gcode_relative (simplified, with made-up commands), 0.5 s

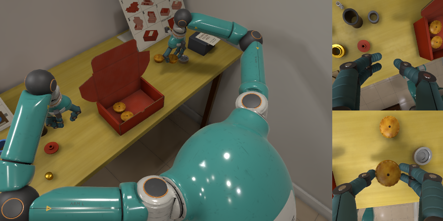R 563 -325 96, 18 -3 -98, -3 -100 3, 45, tips 0 -31 145, 12 30 146, -12 31 146. L 505 258 172, 17 -14 -97, -36 -93 7, 23, tips 0 21 145, 12 -19 146, -12 -19 146. Base. Camera -80 407 883, 42 -47 -78, -70 -71 5

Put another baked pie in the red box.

T1 G91 G1 X-76.2 Y57.4 Z19.7 A-0.6 B0.0 C0.0 S29.0
T2 G91 G1 X0.0 Y0.0 Z0.0 A0.0 B0.0 C0.0 S23.6
